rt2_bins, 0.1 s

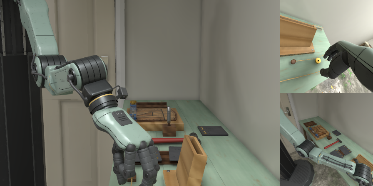R 808 -170 894, 0 0 -100, 100 1 0, 44, tips 19 25 149, 31 88 150, 8 88 149, -13 48 80. Base. Camera 1331 -672 1210, -70 70 -16, 71 70 0

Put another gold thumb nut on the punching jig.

0 128 128 127 128 128 126 158 128 128 128 128 128 128 128 128 128 128 128 128 128 128 128
